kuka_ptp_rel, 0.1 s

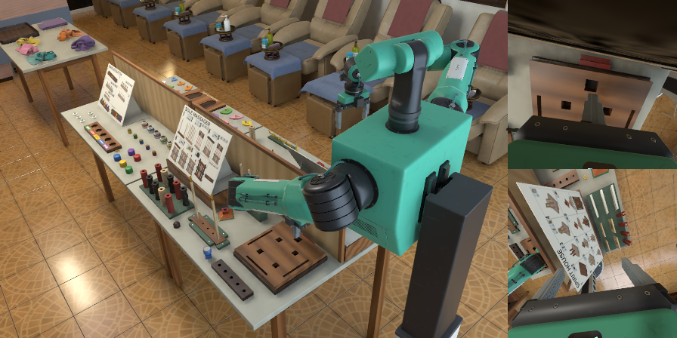R joints 117 73 -115 125 -84 86 -113, 452 -362 1319, 0 0 -100, -30 -95 0, 110. L joints 65 -2 -119 68 73 -57 -14, 492 -85 901, 0 0 -100, -99 11 0, 0. Torso joints 938. Base. Camera -422 905 2166, 62 -54 -57, -69 -72 -7

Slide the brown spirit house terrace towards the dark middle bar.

L: PTP_REL {A1 -0.46, A2 -0.47, A3 0.03, A4 -1.00, A5 0.05, A6 0.13, A7 -0.41}
L: GRIP(0.5)
